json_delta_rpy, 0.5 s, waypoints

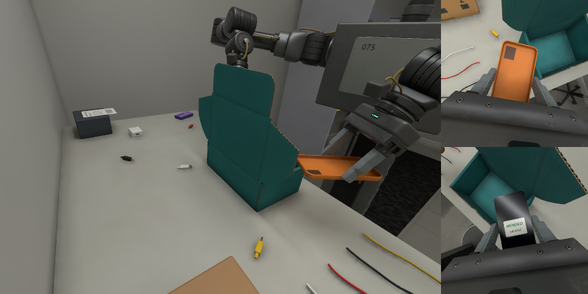R 476 -273 962, 35 35 -87, 72 -69 1, 69. L 494 64 952, 39 -33 -86, -62 -78 1, 75. Base. Camera 914 165 1159, -59 -66 -47, -76 64 6

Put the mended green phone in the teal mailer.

{"right": {"position": {"x": 35.8, "y": 134.5, "z": -41.5}, "rotation": {"roll": 1.2, "pitch": -0.3, "yaw": 37.1}, "grip": 0.54}, "left": {"position": {"x": -0.2, "y": 0.0, "z": 0.3}, "grip": 0.59}}
